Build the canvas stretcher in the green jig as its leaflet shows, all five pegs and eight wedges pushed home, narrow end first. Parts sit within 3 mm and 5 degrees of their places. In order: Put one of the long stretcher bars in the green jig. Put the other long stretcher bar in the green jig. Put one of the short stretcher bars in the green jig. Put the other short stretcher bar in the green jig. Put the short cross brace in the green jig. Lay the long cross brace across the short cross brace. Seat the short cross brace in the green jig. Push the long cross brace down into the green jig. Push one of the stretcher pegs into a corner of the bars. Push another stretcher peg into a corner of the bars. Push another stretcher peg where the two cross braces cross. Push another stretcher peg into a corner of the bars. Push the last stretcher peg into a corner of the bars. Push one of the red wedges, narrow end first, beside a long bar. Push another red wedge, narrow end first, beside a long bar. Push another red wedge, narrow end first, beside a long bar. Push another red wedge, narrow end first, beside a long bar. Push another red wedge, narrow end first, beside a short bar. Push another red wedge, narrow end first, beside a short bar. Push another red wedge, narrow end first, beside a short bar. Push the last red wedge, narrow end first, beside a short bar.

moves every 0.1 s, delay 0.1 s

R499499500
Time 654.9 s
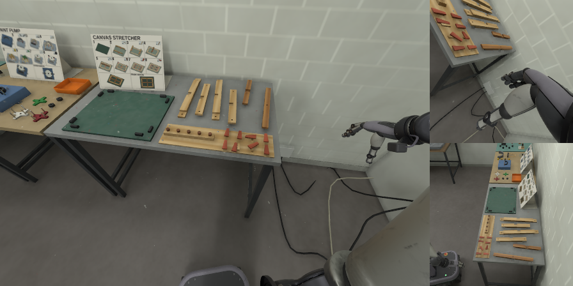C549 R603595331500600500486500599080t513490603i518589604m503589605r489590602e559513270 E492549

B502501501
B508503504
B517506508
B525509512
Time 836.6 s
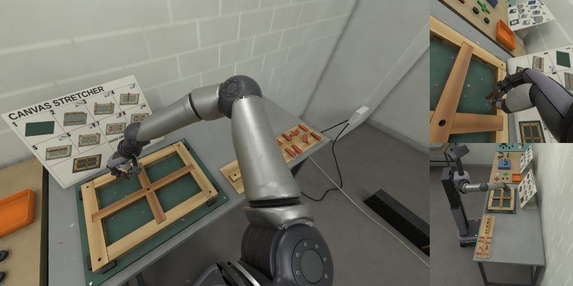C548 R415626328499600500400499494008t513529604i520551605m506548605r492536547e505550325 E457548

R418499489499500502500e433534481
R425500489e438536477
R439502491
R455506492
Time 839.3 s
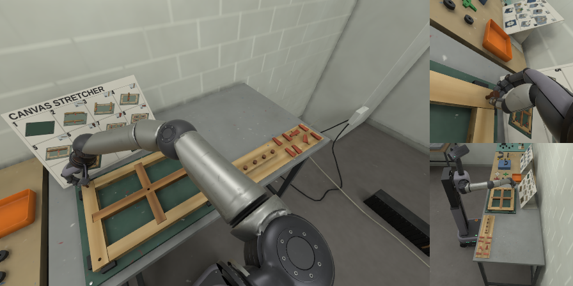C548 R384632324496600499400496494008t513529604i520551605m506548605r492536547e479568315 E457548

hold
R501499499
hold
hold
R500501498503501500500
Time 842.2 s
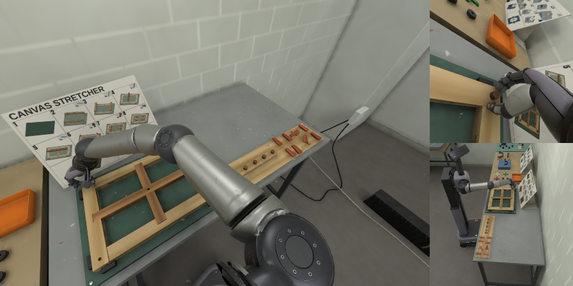C548 R384637324498600499400498495031t513518604i520561605m505564605r492534551e477570314 E457548

R501497499m500497501r500500503
R501490499t500496501
R501482499t500498501
R500475499t500504501m500499500
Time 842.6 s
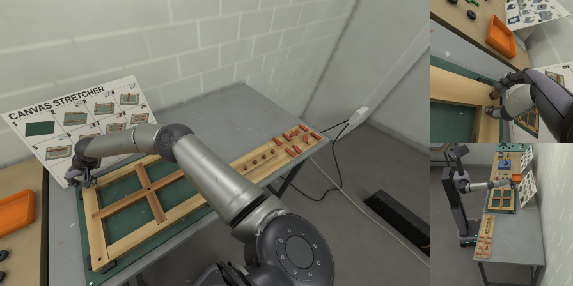C548 R384635324498600499400498495036t512512604i520560605m505561606r492534555e478569314 E457548

R500476499t500506500
hold
hold
hold
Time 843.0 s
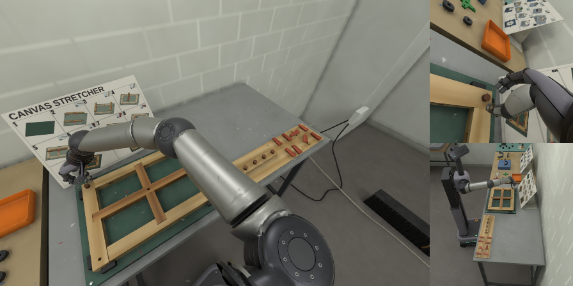C548 R384629324498600499400498495030t512517604i520560605m505561605r492534555e478566314 E457548

hold
hold
R506498500
R514499501
R529499503
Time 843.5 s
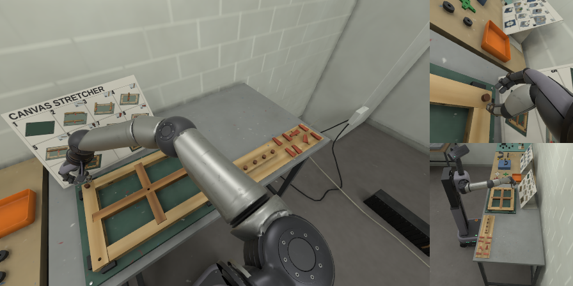C548 R386629325498600499400498495030t512517604i520560605m505561605r492534555e480564315 E457548

R545499505e540480524
R561499507
R573499508
R580499509
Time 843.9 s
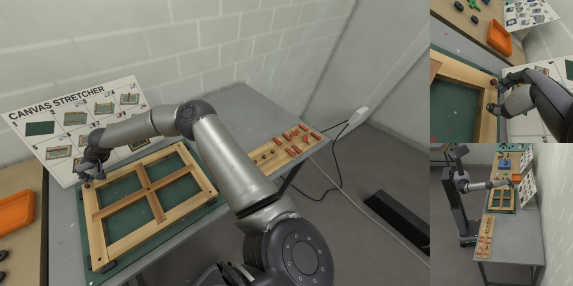C548 R402629327498600500400498495030t512517604i520560605m505561605r492534555e494557323 E457548

R583499508
R584499508499500499500
R584499508
R584499509e582502504
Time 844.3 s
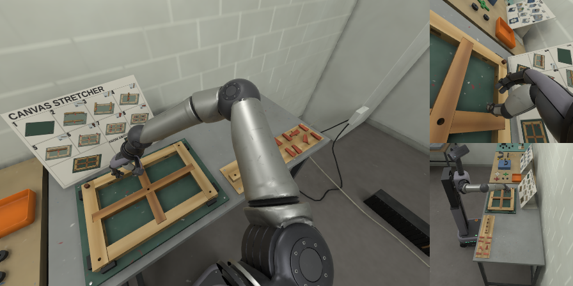C548 R428629331498600500400498495030t512518604i520560605m505561605r492534555e517550328 E457548

R584500509
R583500509
R583500509
R583500509500499498500
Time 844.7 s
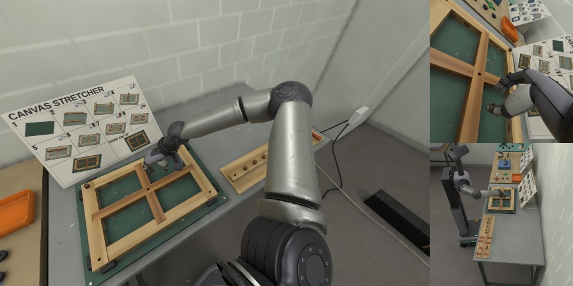C548 R455628334498600500400498495030t512518604i520560605m505561605r492534555e545554326 E457548

R583500508
R580501507e581591453
R578501507e565600444
R579502509e547591439
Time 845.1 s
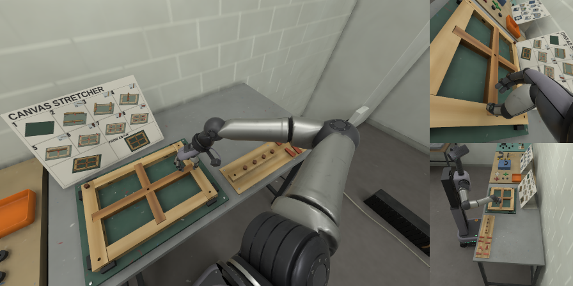C548 R480628337498600500400498494030t512518604i520560605m505561605r492534555e571578313 E457548

R583502510
R586502511
R587501511
R582501510
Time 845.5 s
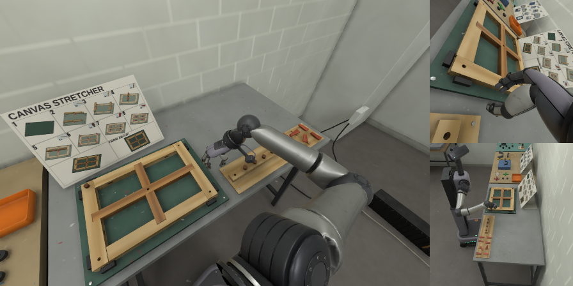C548 R502628340498600500400498494030t512518604i520560605m505561605r492534555e580595299 E457548

R574501509e508517466
R558500507
R542500505
R525500503
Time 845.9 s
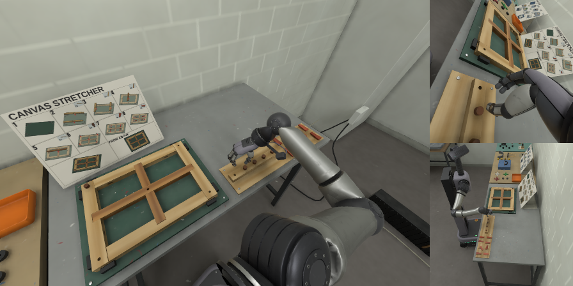C548 R525629343499600500400499494030t512518604i520560605m505561605r492534555e583603285 E457548

hold
hold
hold
hold
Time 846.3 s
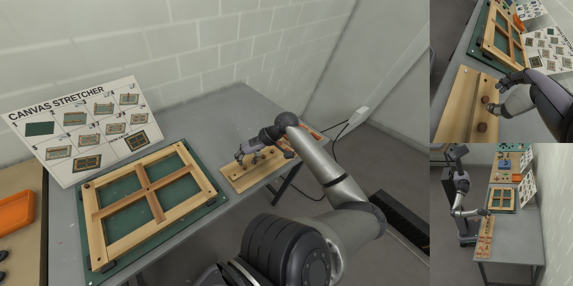C548 R529629344500600499400500494030t512518604i520560605m505561605r492534555e583603284 E457548

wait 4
R498500500
hold
hold
R499499500
R499499500
hold
R499500500
R499508500
R498518499501500499500
